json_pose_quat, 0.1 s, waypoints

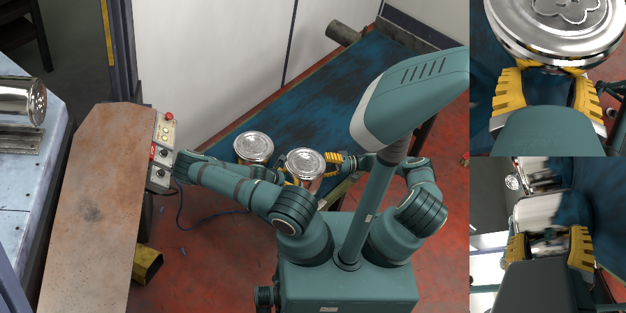R 570 -39 90, -10 100 0, 0 0 -100, 63. L 488 111 92, 40 -66 -64, -85 -52 0, 66. Camera -855 435 1812, 65 -6 -76, -2 -100 6
{"right": {"position": [0.570, -0.039, 0.090], "rotation": [0.706, -0.707, -0.035, 0.034], "gripper": 0.063}, "left": {"position": [0.488, 0.111, 0.092], "rotation": [0.207, 0.789, -0.445, 0.370], "gripper": 0.066}}

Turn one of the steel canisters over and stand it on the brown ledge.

{"right": {"position": [0.566, -0.028, 0.089], "rotation": [0.708, -0.704, -0.039, 0.041], "gripper": 0.060}, "left": {"position": [0.490, 0.102, 0.093], "rotation": [0.211, 0.785, -0.447, 0.373], "gripper": 0.061}}
